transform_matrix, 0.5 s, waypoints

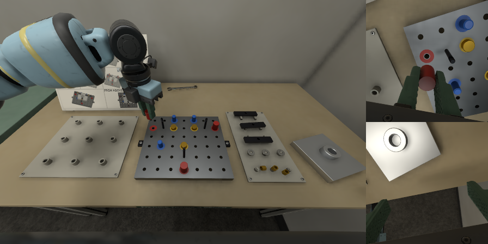R 322 -522 136, -1 1 -100, 0 -100 -1, 110. L 514 116 97, 0 0 -100, -51 -86 0, 21. Base. Head 0 48. Camera 214 0 384, 67 0 -74, 0 -100 0
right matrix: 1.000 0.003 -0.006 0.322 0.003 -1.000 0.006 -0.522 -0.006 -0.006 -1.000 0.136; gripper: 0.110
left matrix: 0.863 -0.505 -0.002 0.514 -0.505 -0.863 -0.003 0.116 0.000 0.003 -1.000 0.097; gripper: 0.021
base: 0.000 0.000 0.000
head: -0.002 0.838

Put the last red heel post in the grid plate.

right matrix: 1.000 0.003 -0.005 0.321 0.003 -1.000 0.006 -0.522 -0.005 -0.006 -1.000 0.135
left matrix: 0.863 -0.506 -0.001 0.514 -0.506 -0.863 -0.005 0.115 0.002 0.005 -1.000 0.060; gripper: 0.011
head: -0.005 0.837
